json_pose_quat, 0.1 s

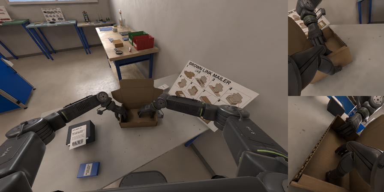R 478 -41 14, 0 1 -100, 19 98 1, 66, tips 12 0 104, 18 78 106, 3 79 105, -11 79 103, -23 79 90. L 458 118 22, -29 -3 -96, 1 100 -4, 8, tips 14 -28 104, 17 -49 104, 4 -50 104, -11 -49 102, -24 -49 92. Base. Camera 130 -6 609, 68 -5 -74, -7 -100 0
{"right": {"position": [0.478, -0.041, 0.014], "rotation": [0.001, 0.096, 0.995, 0.005], "gripper": 0.066, "thumb": [0.012, 0.000, 0.104], "index": [0.018, 0.078, 0.106], "middle": [0.003, 0.079, 0.105], "ring": [-0.011, 0.079, 0.103], "little": [-0.023, 0.079, 0.090]}, "left": {"position": [0.458, 0.118, 0.022], "rotation": [0.146, -0.009, -0.989, 0.018], "gripper": 0.008, "thumb": [0.014, -0.028, 0.104], "index": [0.017, -0.049, 0.104], "middle": [0.004, -0.050, 0.104], "ring": [-0.011, -0.049, 0.102], "little": [-0.024, -0.049, 0.092]}, "base": [0.000, 0.000, 0.000]}

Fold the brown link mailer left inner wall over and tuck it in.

{"right": {"position": [0.477, -0.043, 0.003], "rotation": [-0.001, 0.096, 0.995, -0.003], "gripper": 0.064, "thumb": [0.012, 0.001, 0.104], "middle": [0.003, 0.078, 0.105], "ring": [-0.011, 0.079, 0.102], "little": [-0.023, 0.080, 0.090]}, "left": {"position": [0.460, 0.118, 0.034], "rotation": [0.145, -0.005, -0.989, 0.019], "gripper": 0.007, "thumb": [0.015, -0.029, 0.104], "middle": [0.004, -0.051, 0.104], "ring": [-0.011, -0.050, 0.102]}}
